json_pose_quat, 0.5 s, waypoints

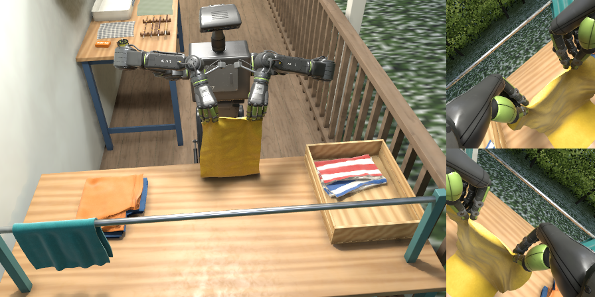R 457 -41 1158, 7 14 -99, 97 21 10, 0, tips 16 39 125, 22 51 126, 9 52 126, -13 47 122, -28 49 109. L 457 102 1154, 5 -14 -99, -97 22 -8, 0, tips 14 -38 125, 23 -50 126, 3 -50 126, -13 -47 121, -28 -49 110. Base. Camera 1729 -53 2119, -75 2 -66, 6 100 -3
{"right": {"position": [0.457, -0.041, 1.158], "rotation": [0.019, -0.622, -0.779, -0.076], "gripper": 0.000, "thumb": [0.016, 0.039, 0.125], "index": [0.022, 0.051, 0.126], "middle": [0.009, 0.052, 0.126], "ring": [-0.013, 0.047, 0.122], "little": [-0.028, 0.049, 0.109]}, "left": {"position": [0.457, 0.102, 1.154], "rotation": [0.024, 0.620, -0.781, 0.072], "gripper": 0.000, "thumb": [0.014, -0.038, 0.125], "index": [0.023, -0.050, 0.126], "middle": [0.003, -0.050, 0.126], "ring": [-0.013, -0.047, 0.121], "little": [-0.028, -0.049, 0.110]}, "base": [0.000, 0.000, 0.000]}

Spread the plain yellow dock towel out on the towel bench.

{"right": {"position": [0.504, -0.041, 1.115], "rotation": [0.005, -0.620, -0.779, -0.088], "thumb": [0.020, 0.079, 0.103], "index": [0.019, 0.027, 0.114], "middle": [0.005, 0.039, 0.119], "ring": [-0.012, 0.048, 0.122]}, "left": {"position": [0.503, 0.102, 1.110], "rotation": [0.008, 0.622, -0.778, 0.085], "thumb": [0.017, -0.059, 0.117], "index": [0.020, -0.039, 0.121], "middle": [0.004, -0.043, 0.122], "little": [-0.028, -0.049, 0.109]}, "base": [-0.001, -0.001, 0.000]}
